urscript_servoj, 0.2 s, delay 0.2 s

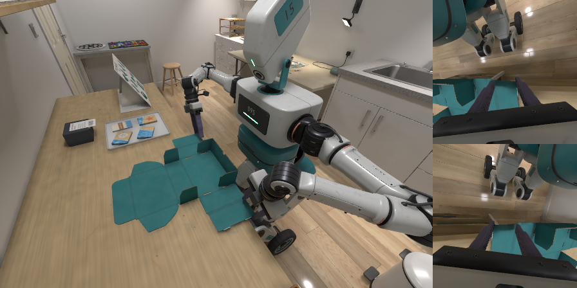R joints 98 87 -88 138 -69 79 -128, 288 -233 821, 0 37 -93, 1 93 37, 61. L joints 86 88 -77 135 -69 81 -134, 295 251 820, 0 -37 -93, 1 93 -37, 60. Torso joints 196. Base. Camera 579 553 1404, -35 -71 -61, -89 45 0
servoj([1.7076, 1.5188, -1.5388, 2.4114, -1.2051, 1.3757, -2.2384]) # right
rq_move(134) # right
servoj([1.5054, 1.5415, -1.3404, 2.3575, -1.1957, 1.4139, -2.3364]) # left
rq_move(135) # left
set_torso([0.196])
set_base([0.000, 0.000, 0.0000])

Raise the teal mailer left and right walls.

servoj([1.8023, 1.4413, -1.4166, 2.3723, -1.0579, 1.4894, -2.1379]) # right
rq_move(156) # right
servoj([1.6007, 1.4654, -1.2236, 2.3261, -1.0641, 1.5367, -2.2270]) # left
rq_move(155) # left
set_base([0.000, 0.000, -0.0005])
